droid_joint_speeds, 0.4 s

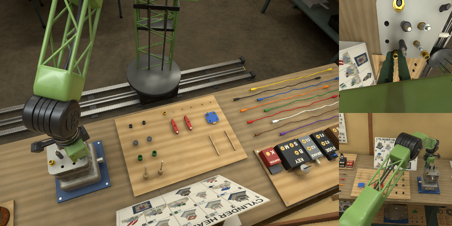R joints 14 64 59 0 58 41, 1083 -251 192, 0 0 -100, -81 -58 0, 12. Torso joints 853. Base. Camera 1339 -40 864, -53 9 -85, 4 100 9

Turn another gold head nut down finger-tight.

[0.00, 0.00, 0.00, 0.00, 0.00, 1.56, 1.00, 0.000, 0.000, 0.000, 0.000]
